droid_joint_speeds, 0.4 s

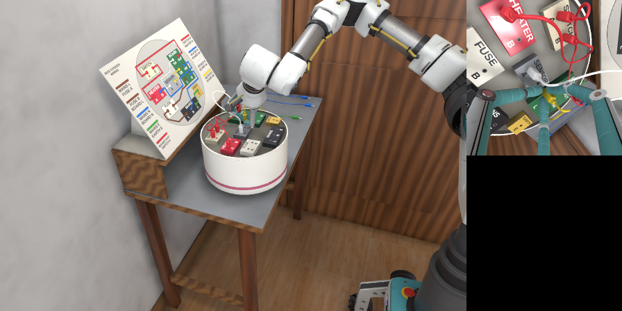R joints 129 25 -110 109 88 -99 139, 668 -150 941, 30 -46 -84, 40 -74 54, 9, tips 0 -10 200, 10 4 200, -10 5 200. Torso joints 197. Base. Camera 351 764 1553, 29 -73 -61, -94 -32 -7

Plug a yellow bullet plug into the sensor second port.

[0.00, 0.00, 0.00, 0.00, 0.00, 0.00, 0.00, 1.00, 0.000, 0.000, 0.000, 0.000, 0.000, 0.000, 0.005, -0.001, -0.002, 0.000, 0.000, 0.000, 0.000]
